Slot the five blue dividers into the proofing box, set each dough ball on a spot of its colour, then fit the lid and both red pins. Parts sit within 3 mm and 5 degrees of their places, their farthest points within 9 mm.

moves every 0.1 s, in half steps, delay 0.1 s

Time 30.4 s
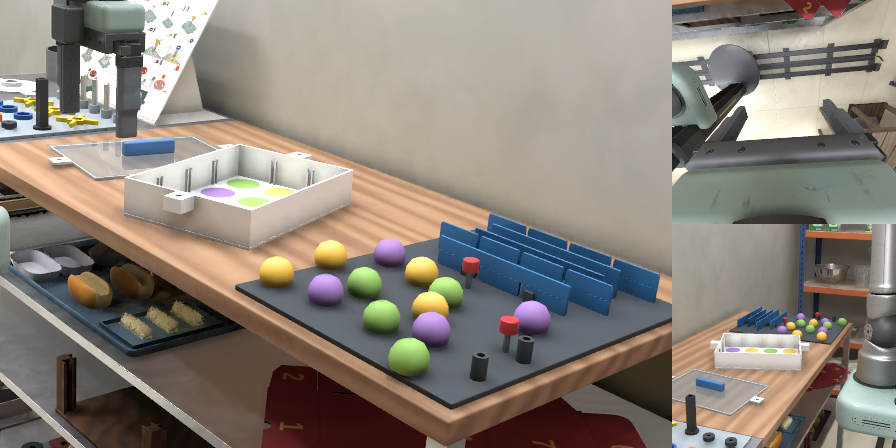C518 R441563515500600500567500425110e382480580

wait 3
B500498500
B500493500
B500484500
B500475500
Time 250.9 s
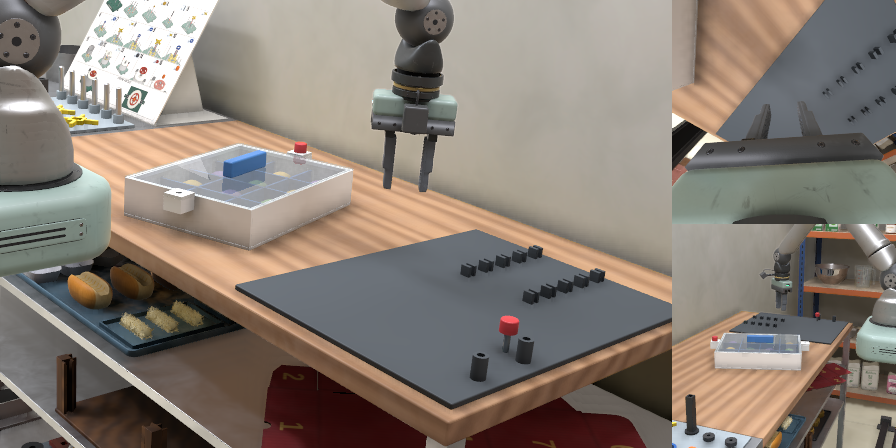C518 R532594585500600501600500501039e469474564

R543500400498484501500e525508452
R543500400498484501500
R543500400500484500500
R541500401500486500500
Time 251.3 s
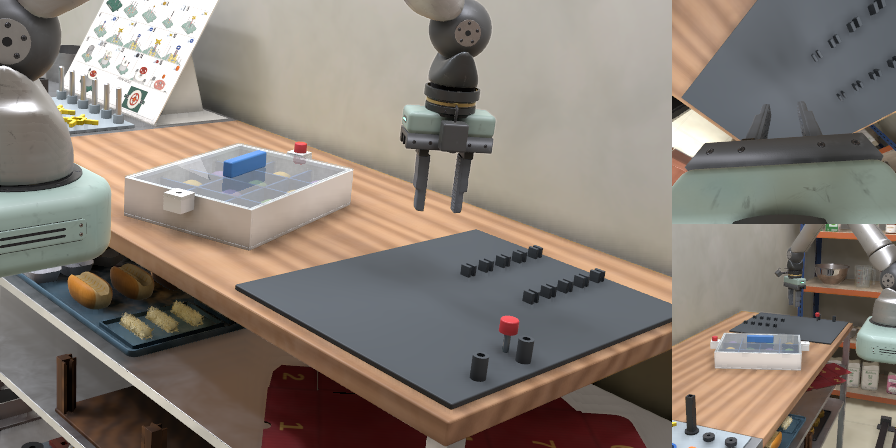C518 R542594563500600500599500513039e475476554

R540502399500486500500
R541504401500484500500
R541508401500484500500
R542514403499484498500
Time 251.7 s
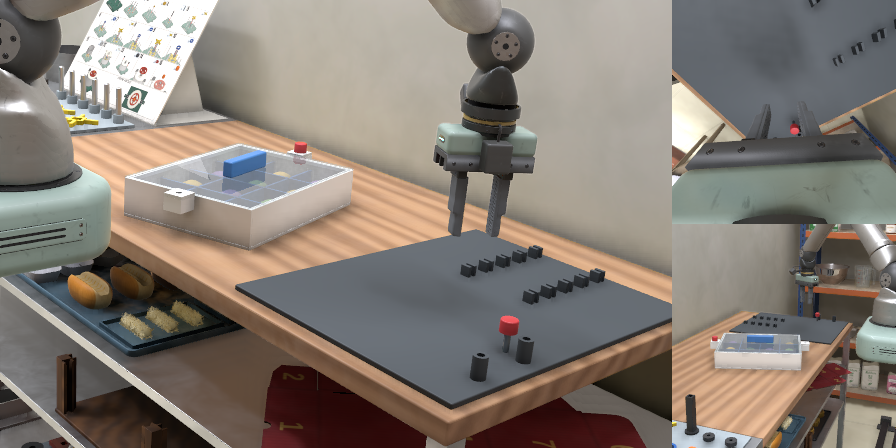C518 R551595541499600500597501525039e480479541

R536524416499486498500
R529532431500490500500
R518532459500494500500
R506530483
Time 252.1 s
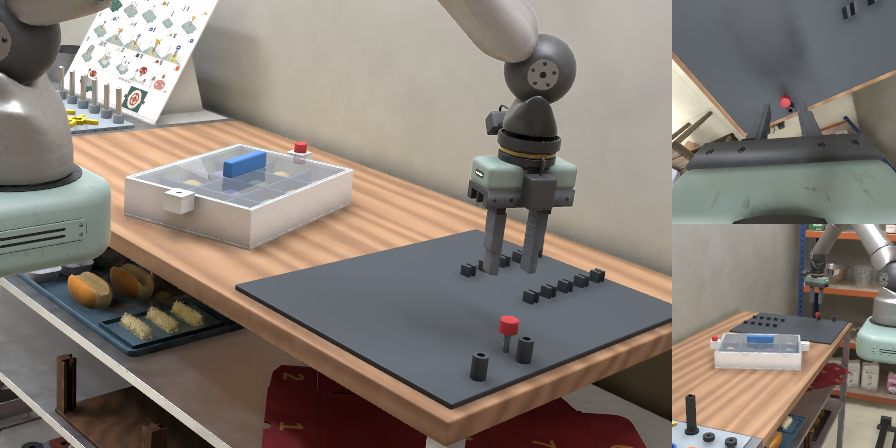C518 R558599523499600500594501535039e487487531

R501522497
R502516499
R500510500
hold
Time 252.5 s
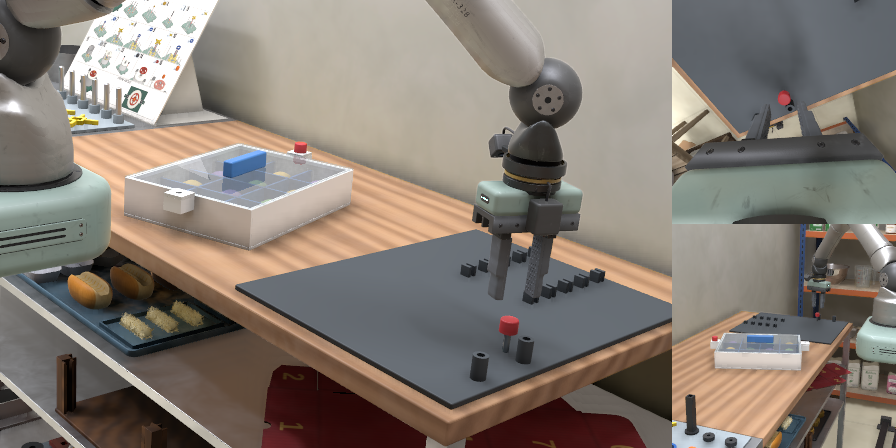C518 R559605520499600500593501536039e489490529

hold
R501500502
hold
hold
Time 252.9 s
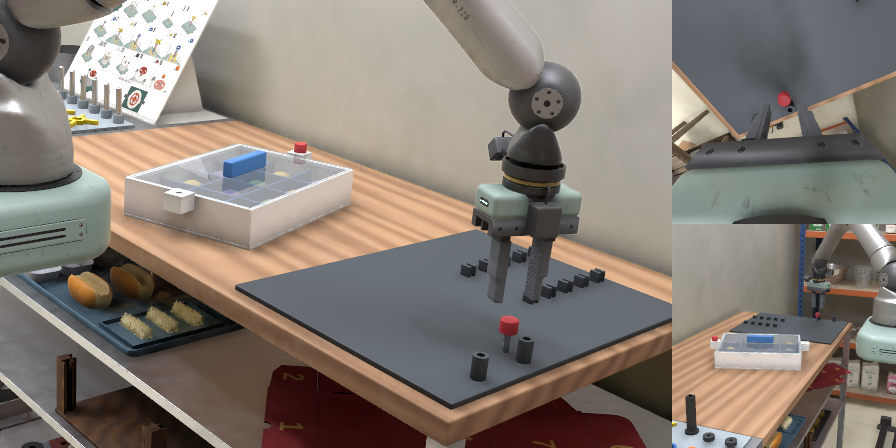C518 R559605521500600500593501536039e489490529

R500510500
R501524502
R501538502
R499542503
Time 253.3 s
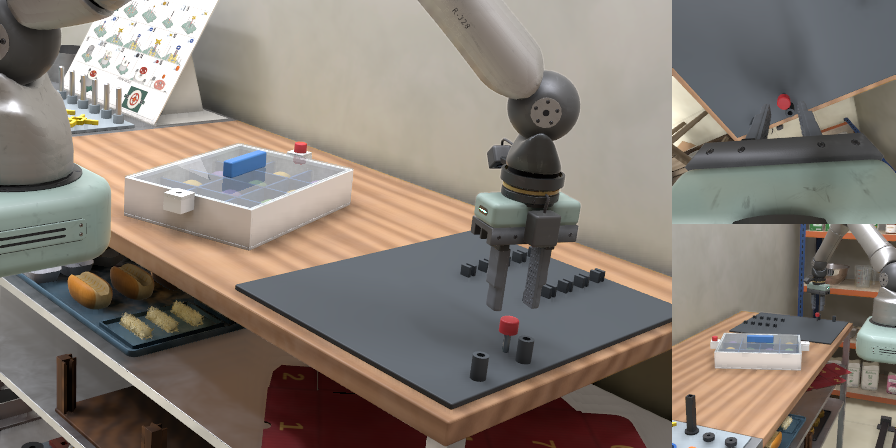C518 R560609521500600500593501536039e490492529

R498534501e512518504
R500520500e508510505
Re504504502
hold
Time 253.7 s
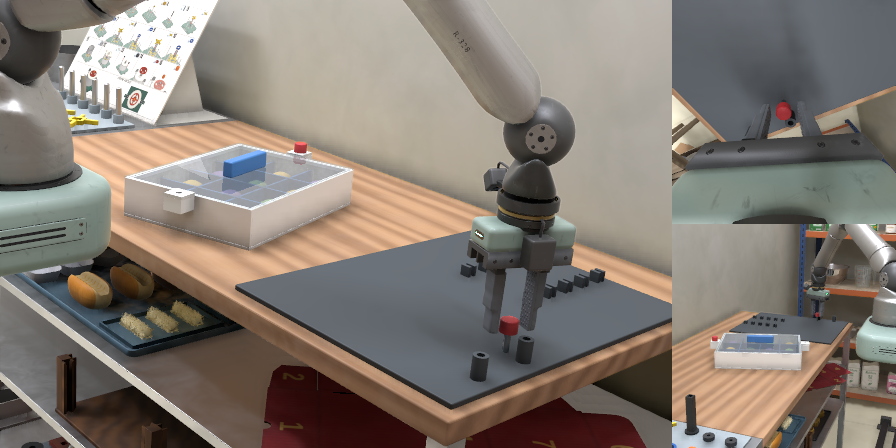C518 R559615521499600500593501536039e493496530

hold
R500500500500500500462
hold
hold
hold
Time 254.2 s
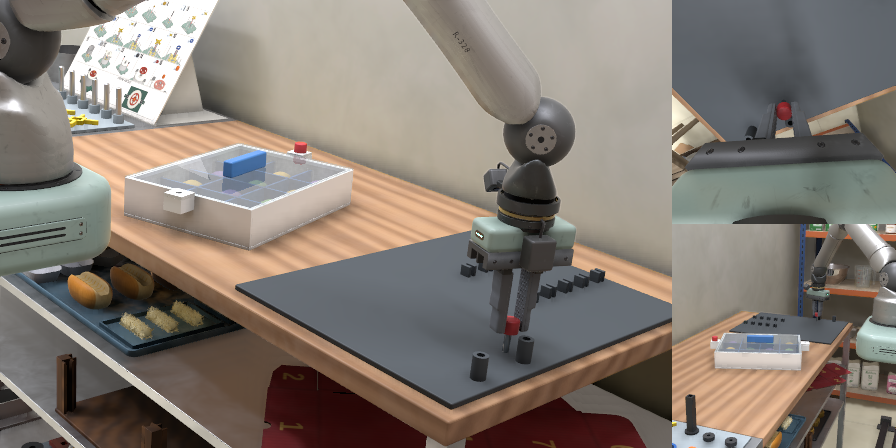C518 R559615521500600500593501536021e493496530

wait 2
R500488500
R500472500
R500446500
R495426503
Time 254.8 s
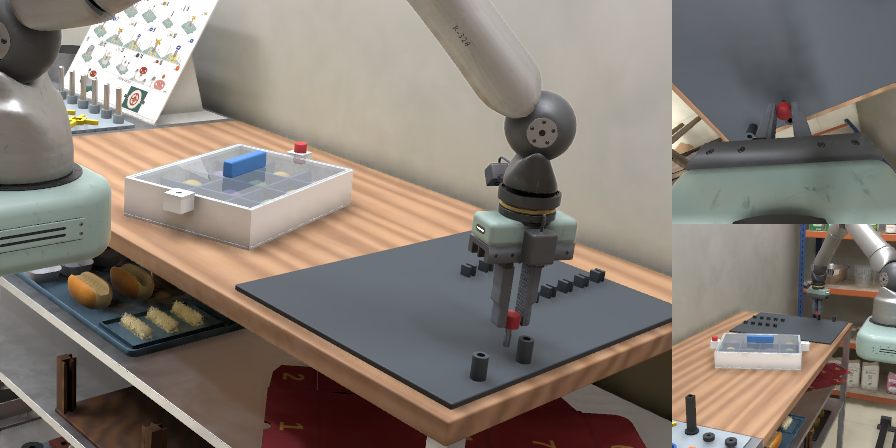C518 R559612521500600500593500536021e492494530

R480416517
R460422531
R440438548
R425456559
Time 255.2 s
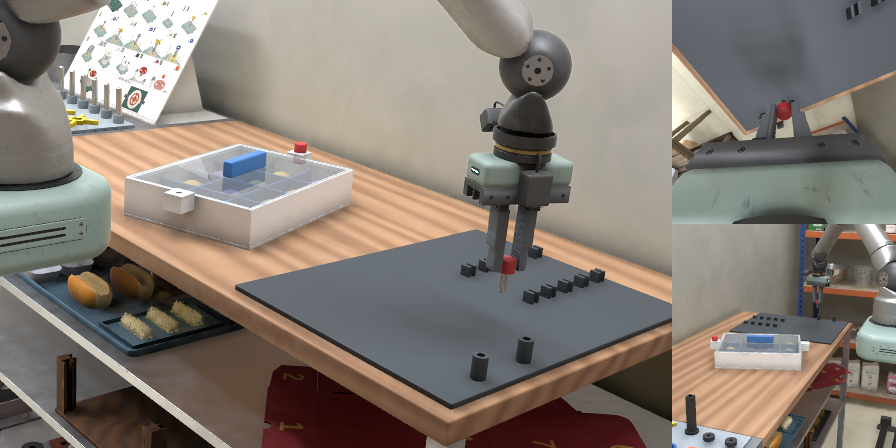C518 R555595524500600500593500536021e483482532

R416474566
R414486567
R412494567
R412496567
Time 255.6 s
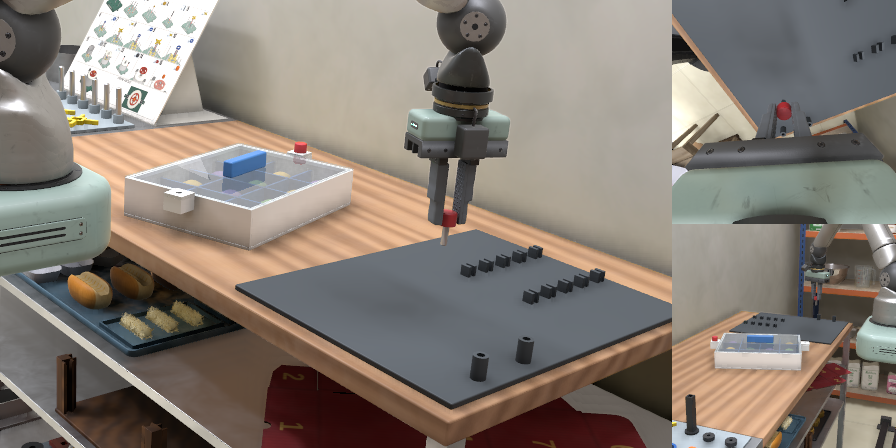C518 R537589538500600500593500536021e470469538

R413498568
R414500567
R414500567
R413500568
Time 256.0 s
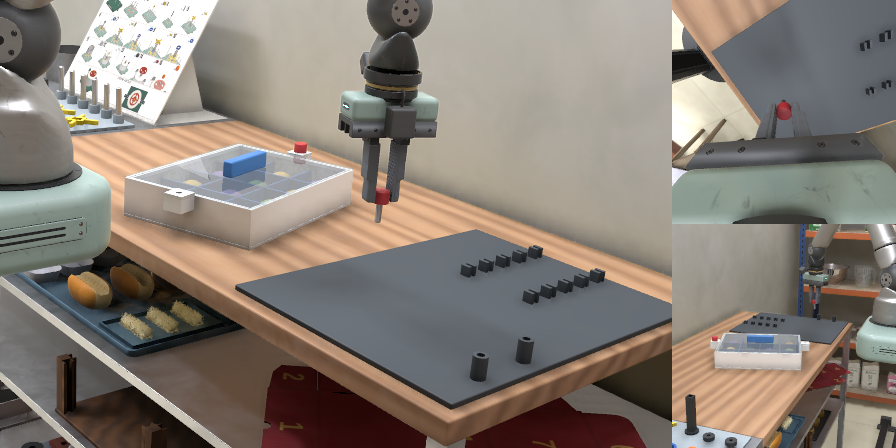C518 R518588553500600500593500536021e459462544

R413500568
R413500568
R412500567
R413500566
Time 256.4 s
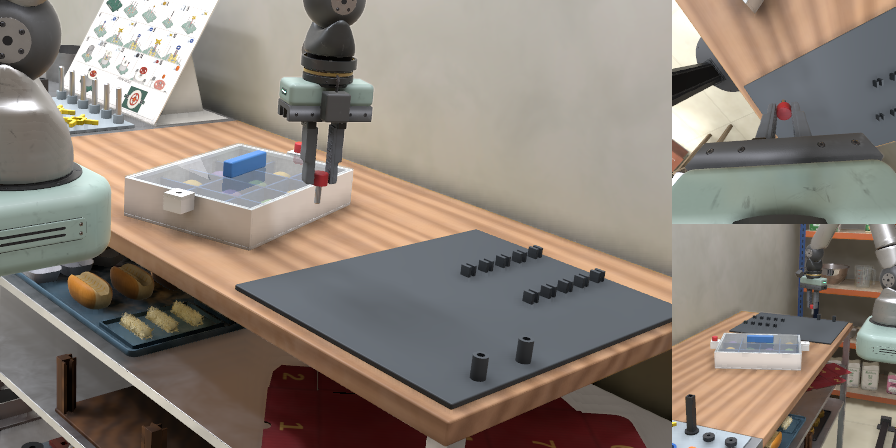C518 R499588568500600500593500536021e448457550

R414500567
R413500568
R413500568
R414500567
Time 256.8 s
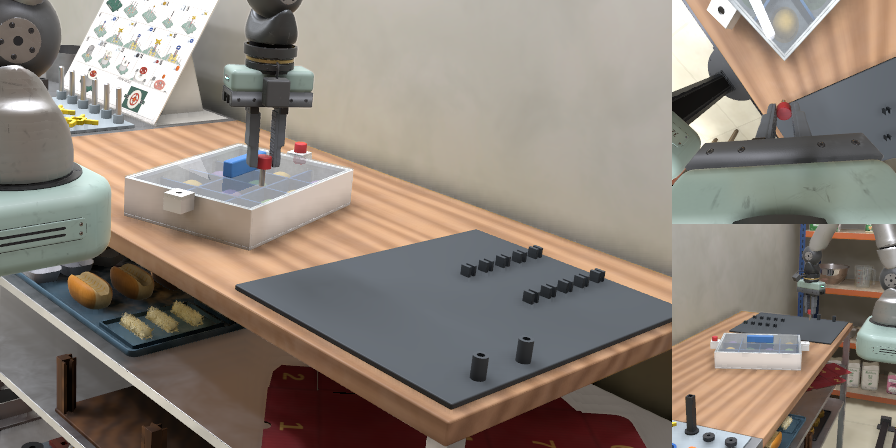C518 R479588583500600500593500536021e438454554

R413502568
R416504566
R425508559
R437512547e481506530
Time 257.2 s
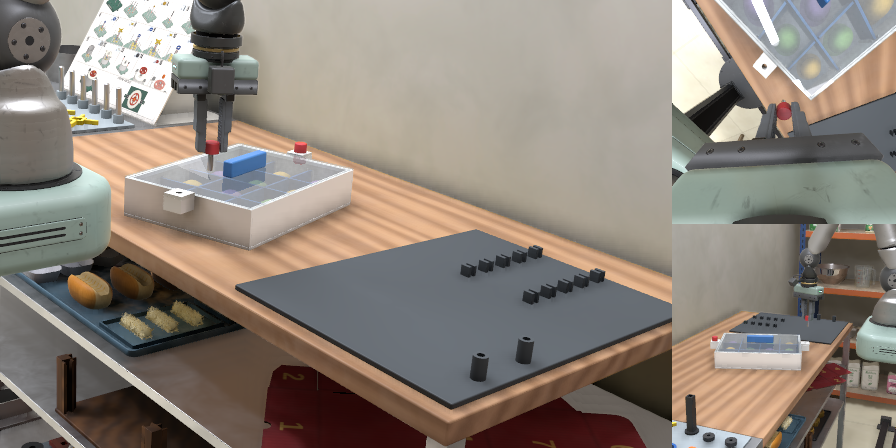C518 R461589598500600500593500536021e432454559

R460516531
R480518517
R494516506
R498514501
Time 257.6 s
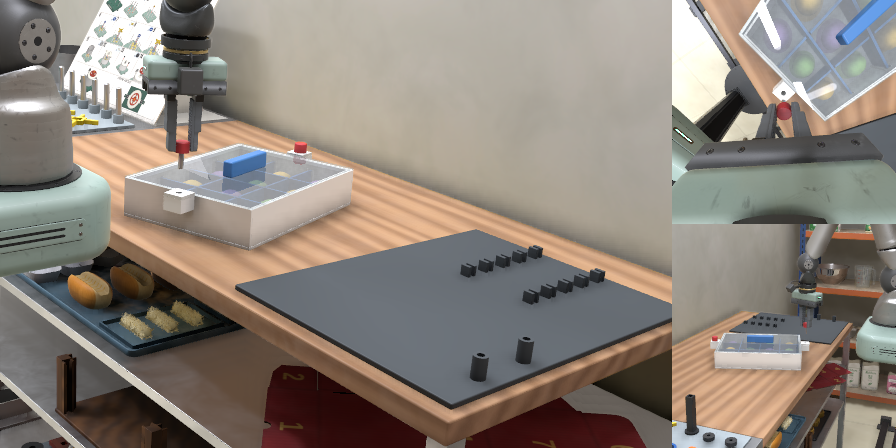C518 R451592605500600500593500536021e430455565

R500510500
R502506499
hold
hold
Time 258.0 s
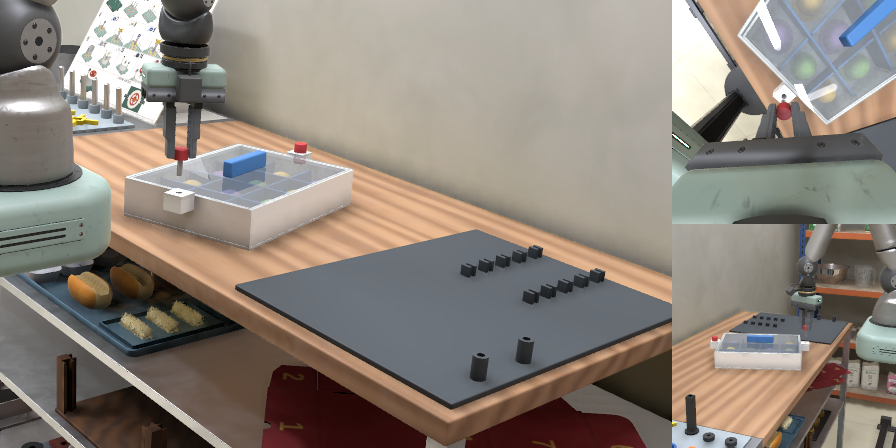C518 R451594605500600500593501536021e431456567

hold
R500510500
R502520499
R502524499
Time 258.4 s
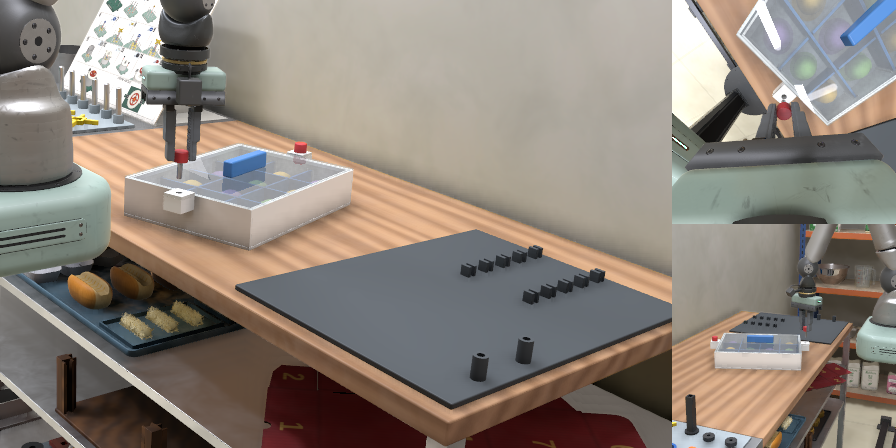C518 R451596605499600500593501536021e431456568

R500522500
R500518500
R500512500
R500508500
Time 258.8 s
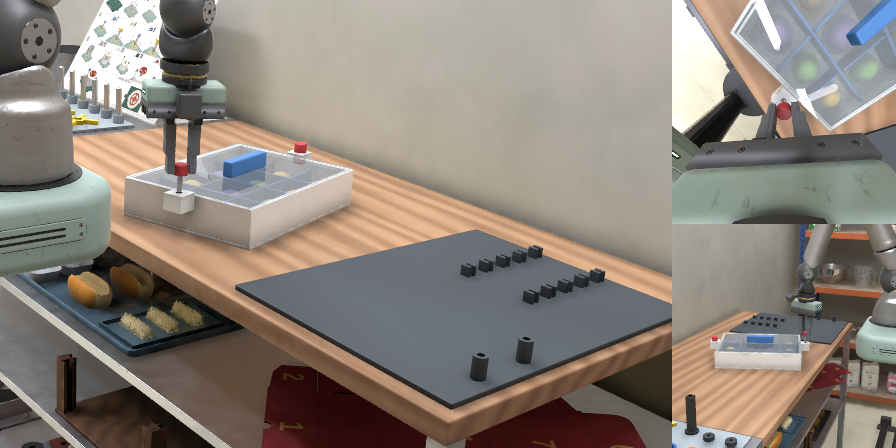C518 R451600605499600500593501536021e434459572

R499506503
R499508503
R500508500
hold
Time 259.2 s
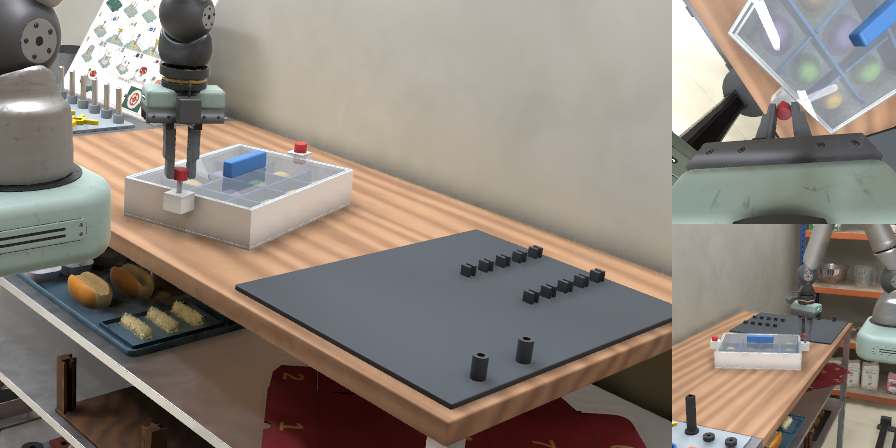C518 R451602605500600500593501536021e435460574

R500502500
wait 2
R500508500
R500516500
R500518500
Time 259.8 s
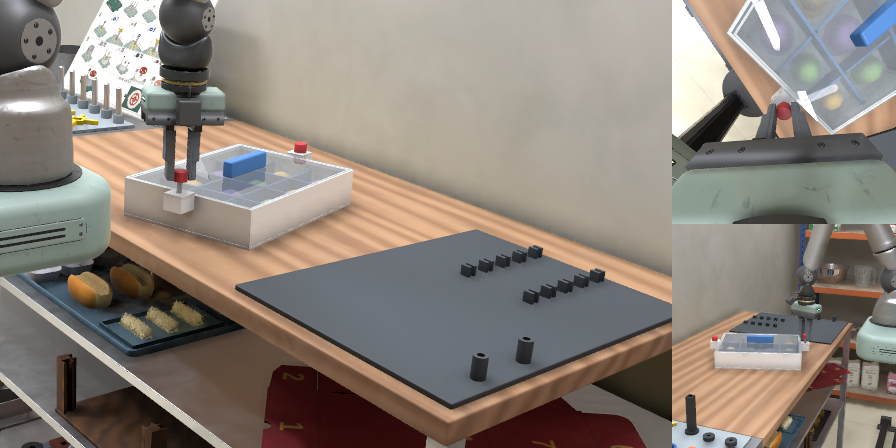C518 R451603605499600500593501536021e436460575

R502518499
R502518499
R500516500
R500512500
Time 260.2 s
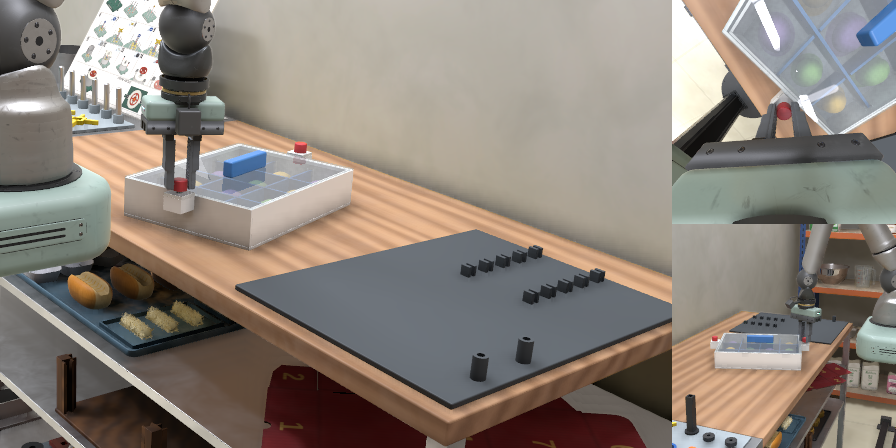C518 R451606605499600500593501536021e438462578

R500510500
hold
hold
R502506499500500500500
R502502499500500500514
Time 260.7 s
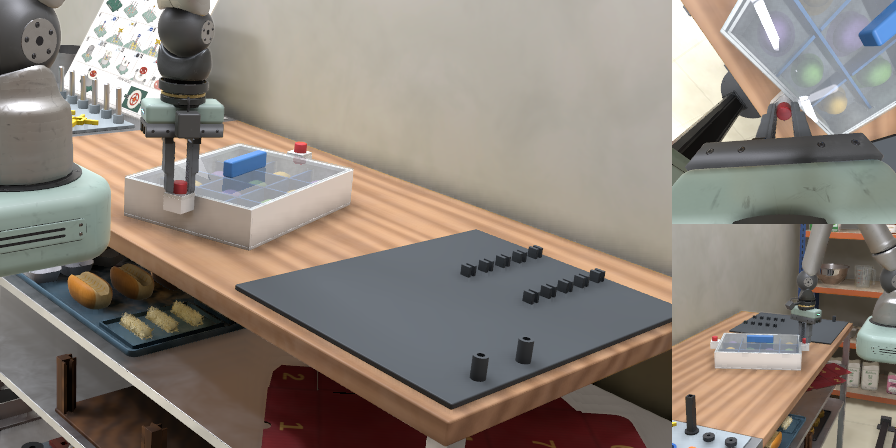C518 R451607605500600500593500536020e438463579

hold
hold
R500498500
hold
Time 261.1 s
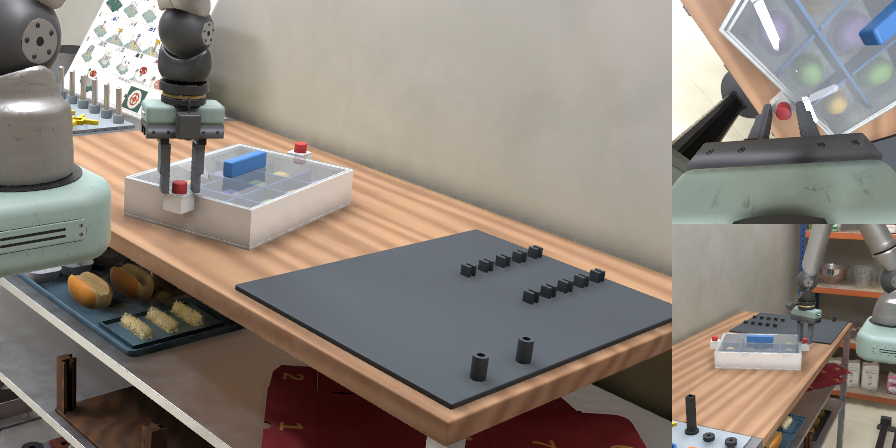C518 R451607605500600500593500536034e438463579

hold
hold
R500492500
R500480500
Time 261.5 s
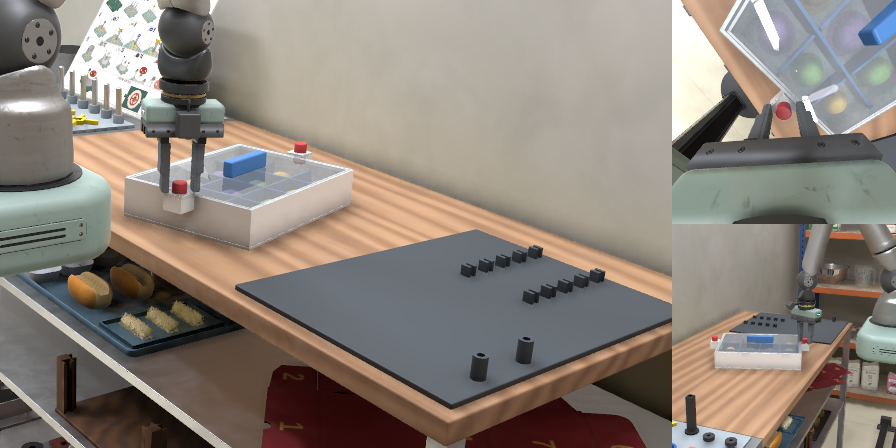C518 R451607605500600500593500536034e438463578

R500462500
R499444498
R497426495
R494418490
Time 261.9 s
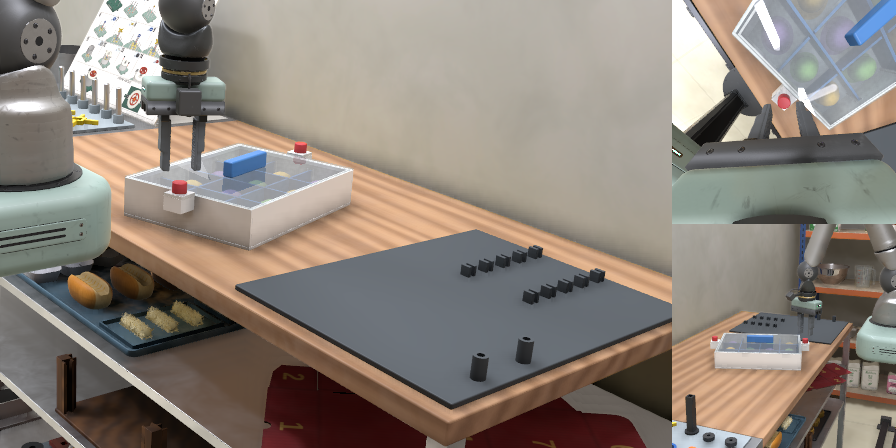C518 R451597605500600500593500536034e433458571

R490424487
R488440484
R492460486
R494476490
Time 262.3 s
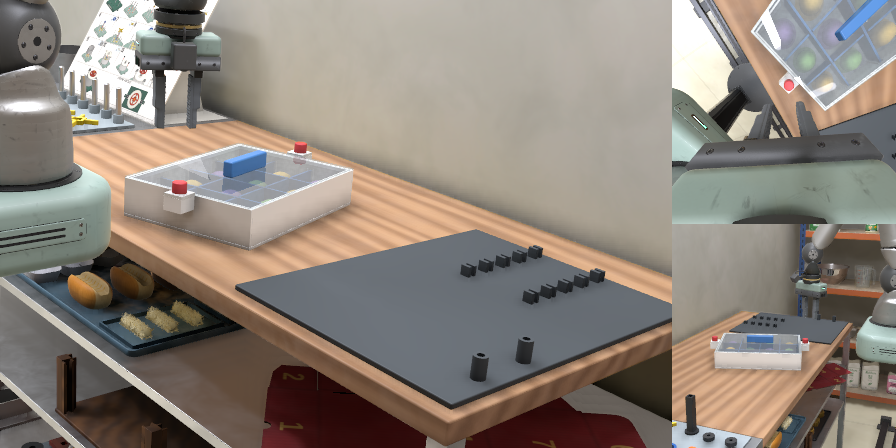C518 R449581602500600500593500536034e423451555

hold
hold
hold
hold
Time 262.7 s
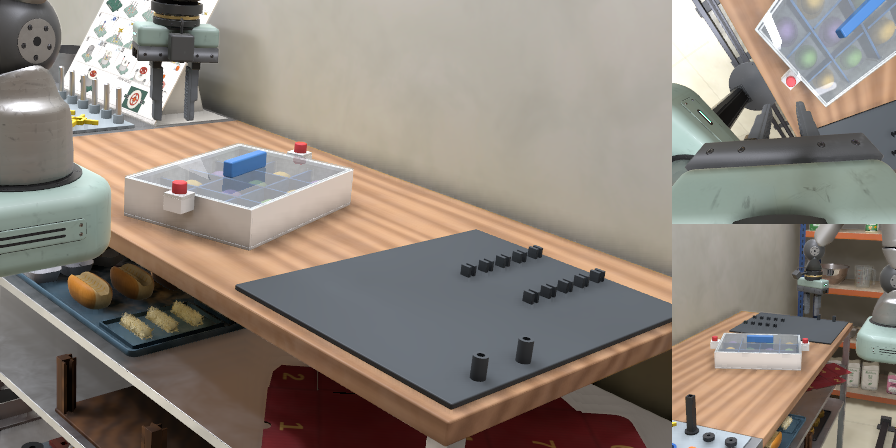C518 R448579601500600500593500536034e420450551

hold
hold
hold
hold
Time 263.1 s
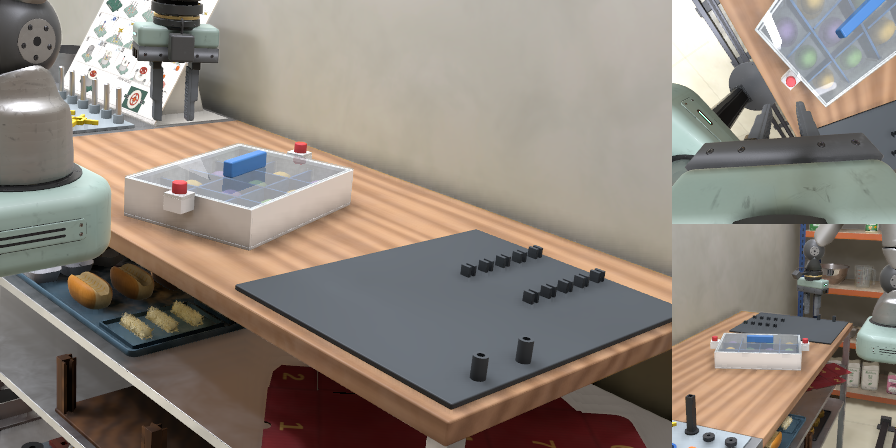C518 R448580601500600500593500536034e420450551

hold
hold
hold
hold
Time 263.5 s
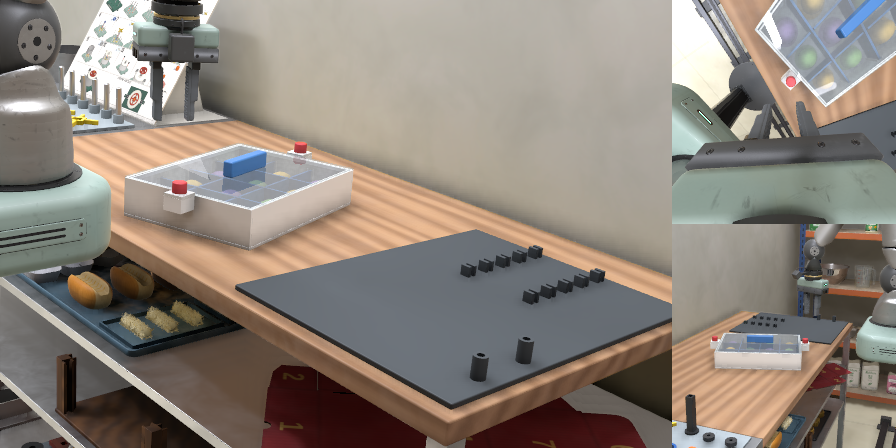C518 R448580601500600500593500536034e420450551

done
